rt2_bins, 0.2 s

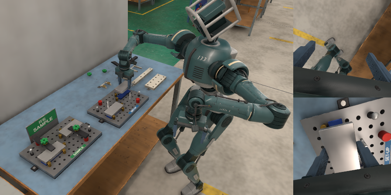R 419 -268 100, 0 1 -100, -53 85 0, 60. L 373 349 195, 0 0 -100, 72 -70 0, 110. Base. Camera 895 896 941, -39 -70 -60, -89 45 5

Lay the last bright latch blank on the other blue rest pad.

0 128 129 118 127 130 128 140 128 128 128 128 128 128 0 128 128 128
